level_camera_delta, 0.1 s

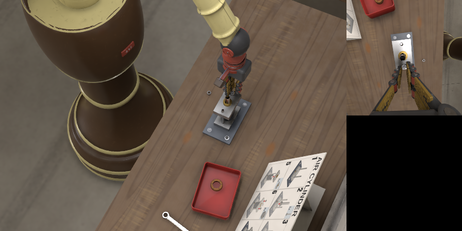R 66 1627 864, 0 100 0, -84 0 54, 12. Camera 1767, -7 90 43, 100 8 0

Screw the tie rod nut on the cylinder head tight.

R502500498500562500498
